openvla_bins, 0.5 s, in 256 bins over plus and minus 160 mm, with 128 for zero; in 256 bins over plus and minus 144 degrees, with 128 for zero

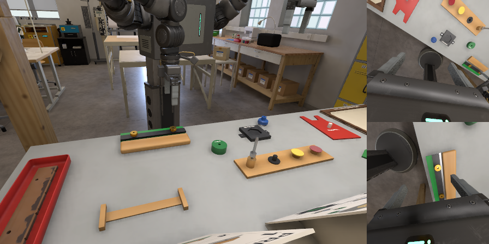R -48 -100 710, -3 87 49, 29 47 -83, 110. L 407 -337 685, -3 87 49, -81 26 -52, 110. Camera 414, 3 -87 -49

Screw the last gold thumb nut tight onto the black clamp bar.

done
